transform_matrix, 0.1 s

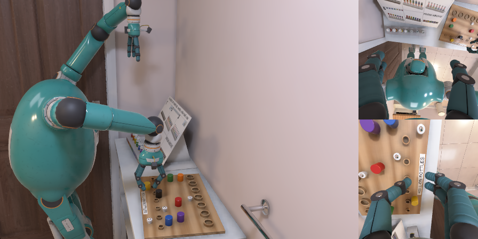R 292 -453 109, -7 2 -100, -100 7 7, 26, tips 0 -22 145, 12 22 147, -12 20 147. L 340 -4 528, 0 0 -100, 0 -100 0, 126, tips 0 75 145, 12 -74 147, -12 -74 147. Base. Camera 29 -1487 723, 32 89 -32, 94 -33 3
right matrix: -0.068 -0.996 -0.066 0.292 -0.998 0.066 0.019 -0.453 -0.015 0.068 -0.998 0.109; gripper: 0.026; thumb: 0.000 -0.022 0.145; index: 0.012 0.022 0.147; middle: -0.012 0.020 0.147
left matrix: 1.000 -0.001 0.003 0.340 -0.001 -1.000 -0.001 -0.004 0.003 0.001 -1.000 0.528; gripper: 0.126; thumb: 0.000 0.075 0.145; index: 0.012 -0.074 0.147; middle: -0.012 -0.074 0.147
base: 0.000 0.000 0.000

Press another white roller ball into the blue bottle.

right matrix: -0.072 -0.995 -0.066 0.283 -0.997 0.071 0.016 -0.516 -0.012 0.067 -0.998 0.100; index: 0.012 0.021 0.147
left matrix: 1.000 -0.001 0.003 0.340 -0.001 -1.000 0.000 -0.004 0.003 0.000 -1.000 0.528
